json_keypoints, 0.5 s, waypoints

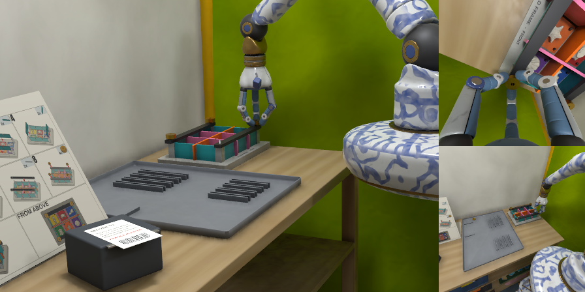R 540 -175 882, -1 1 -100, 100 -6 -1, 20, tips 0 -15 146, 16 7 146, -20 11 146. Base. Camera -254 1605 1286, 44 -87 -24, -89 -45 -4
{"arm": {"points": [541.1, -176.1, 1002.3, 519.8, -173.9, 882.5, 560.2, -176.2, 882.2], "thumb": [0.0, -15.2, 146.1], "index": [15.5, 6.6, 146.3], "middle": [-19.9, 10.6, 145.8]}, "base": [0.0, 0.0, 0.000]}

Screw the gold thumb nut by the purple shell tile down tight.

{"arm": {"points": [541.2, -177.9, 1000.3, 535.1, -165.3, 880.5, 545.8, -188.4, 880.2], "thumb": [0.0, -8.3, 143.2], "index": [0.7, 4.3, 139.8], "middle": [-12.9, 6.5, 142.6]}, "base": [0.0, 0.1, -0.001]}
